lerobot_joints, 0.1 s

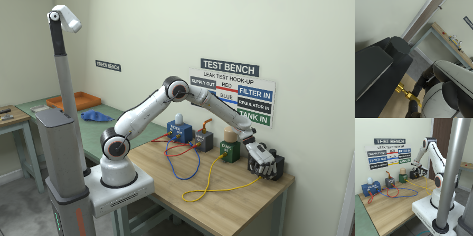R joints 18 48 82 -65 56 79, 677 -326 37, -10 -1 -99, 17 -99 0, 0, tips 25 50 154, 27 80 156, 9 64 89, -14 61 79, -31 59 73. Torso joints 531. Base. Camera -394 -1084 874, 55 75 -37, 80 -60 -3
{"j1.pos": 17.9, "j2.pos": 47.5, "j3.pos": 82.0, "j4.pos": -64.7, "j5.pos": 56.4, "j6.pos": 78.9, "grip.pos": 0, "thumb_x.pos": 24.6, "thumb_y.pos": 50.4, "thumb_z.pos": 154.0, "index_x.pos": 27.1, "index_y.pos": 80.1, "index_z.pos": 156.2, "middle_x.pos": 8.8, "middle_y.pos": 64.2, "middle_z.pos": 89.3, "ring_x.pos": -14.3, "ring_y.pos": 60.5, "ring_z.pos": 79.4, "little_x.pos": -31.0, "little_y.pos": 59.1, "little_z.pos": 72.6, "t1.pos": 530.7, "forward.pos": 0.0, "left.pos": 0.0, "turn_left.pos": 0.0}

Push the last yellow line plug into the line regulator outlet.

{"j1.pos": 17.8, "j2.pos": 47.8, "j3.pos": 81.3, "j4.pos": -64.6, "j5.pos": 56.6, "j6.pos": 78.5, "grip.pos": 0, "thumb_x.pos": 28.1, "thumb_y.pos": 65.2, "thumb_z.pos": 147.6, "index_x.pos": 29.2, "index_y.pos": 66.0, "index_z.pos": 148.4, "middle_x.pos": 8.8, "middle_y.pos": 64.2, "middle_z.pos": 89.3, "ring_x.pos": -14.8, "ring_y.pos": 60.5, "ring_z.pos": 79.3, "little_x.pos": -30.3, "little_y.pos": 59.0, "little_z.pos": 72.7, "t1.pos": 530.7, "forward.pos": 0.2, "left.pos": 0.1, "turn_left.pos": 0.0}
